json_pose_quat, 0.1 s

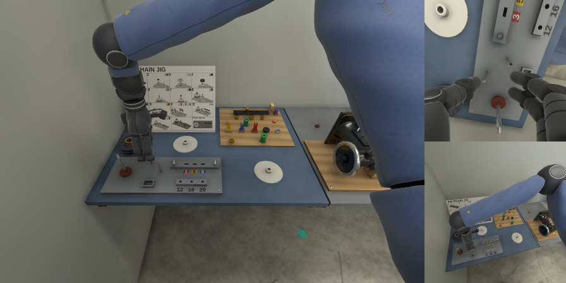R 636 176 113, 1 3 -100, -100 -5 -1, 46, tips 0 -35 177, 15 34 178, -15 34 178. Base. Head -5 43. Camera 139 -9 595, 73 -7 -68, -9 -100 0
{"arm": {"position": [0.636, 0.176, 0.113], "rotation": [0.011, -0.723, 0.691, 0.006], "gripper": 0.046, "thumb": [0.000, -0.035, 0.177], "index": [0.015, 0.034, 0.178], "middle": [-0.015, 0.034, 0.178]}, "base": [0.000, 0.000, 0.000], "head": [-0.090, 0.743]}

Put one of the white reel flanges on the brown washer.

{"arm": {"position": [0.664, 0.130, 0.110], "rotation": [0.008, -0.717, 0.697, 0.005]}, "head": [-0.090, 0.746]}
